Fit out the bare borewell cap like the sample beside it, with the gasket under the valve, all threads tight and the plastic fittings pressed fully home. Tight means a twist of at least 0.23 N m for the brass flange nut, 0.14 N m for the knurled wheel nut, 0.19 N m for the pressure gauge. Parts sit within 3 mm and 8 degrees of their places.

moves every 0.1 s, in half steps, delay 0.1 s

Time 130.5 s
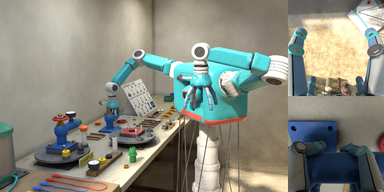C511 R446634759501600500589500545025t500474619i514500618m500512618r483500616e493535791 L557568562501600500462500592126t500573623i573500623m500427623r427500623e624533543

R499476496t500514494i471500476m500473476r520500487
R500466498t500507498i473500478m500474478r516500491
R500456498t500508497i473500478r517500490
R500458498t500511494i472500475m500474475r518500488
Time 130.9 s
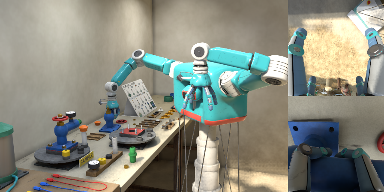C511 R446632759501600501590498545009t500481617i506500613m500504613r491500613e493535791 L557568562501600500462500592126t500573623i573500623m500427623r427500623e624533543

R501458498497498503500t500512493i472500474m500474474r519500486
hold
hold
R504486499
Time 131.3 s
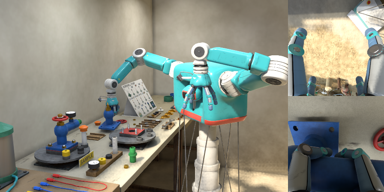C511 R446628759501600502589498545009t500482616i506500613m500504613r491500613e494533792 L557568562501600500462500592126t500573623i573500623m500427623r427500623e624533543

R503470497
R504444499493502504500
R506422492491502504500
R516414482491502504500
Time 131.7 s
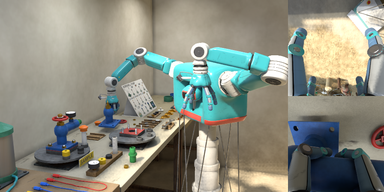C511 R446623759500600501590499545009t500482616i506500613m500504613r492500613e496532793 L557568562501600500462500592126t500573623i573500623m500427623r427500623e624533543

R531422457491500504500
R548436428491500504500e513476501
R563452406488502503500e501476487
R569462396487502505500
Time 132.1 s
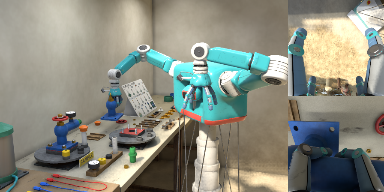C511 R453611748499600497590502544009t500482616i506500613m500504613r492500613e500527796 L557568563501600500462500592126t500573623i573500623m500427623r427500623e624532543

R571468398487502505500
R571472398486504503500
R571472396486504503500
R569472396487502505500e474480447
